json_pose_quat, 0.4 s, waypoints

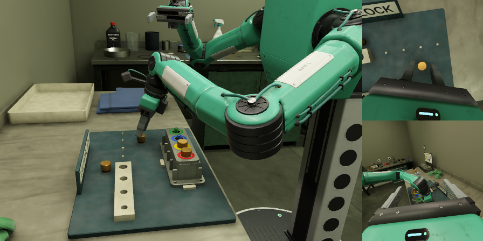R 495 -93 362, 32 94 -13, 95 -32 1, 110. L 592 74 54, 32 -10 -94, -31 -95 -1, 42. Camera 624 942 424, -16 -92 -36, -99 16 3
{"right": {"position": [0.495, -0.093, 0.362], "rotation": [0.381, -0.607, -0.443, -0.538], "gripper": 0.110}, "left": {"position": [0.592, 0.074, 0.054], "rotation": [0.023, 0.973, -0.157, 0.166], "gripper": 0.042}}

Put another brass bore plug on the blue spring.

{"right": {"position": [0.496, -0.092, 0.362]}, "left": {"position": [0.592, 0.074, 0.036]}}
